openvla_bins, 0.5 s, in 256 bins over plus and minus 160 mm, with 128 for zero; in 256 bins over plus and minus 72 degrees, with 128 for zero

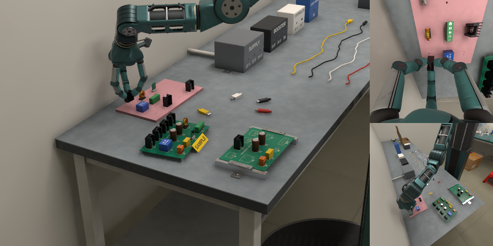R -161 -92 1695, 3 88 47, 36 43 -83, 19, tips 0 -19 153, 12 7 152, -18 10 152. Base. Camera 763, -4 -88 -47

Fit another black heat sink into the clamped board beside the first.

168 126 73 118 167 187 8 128 128 128 128 128 128 128 128 128 128 128 128
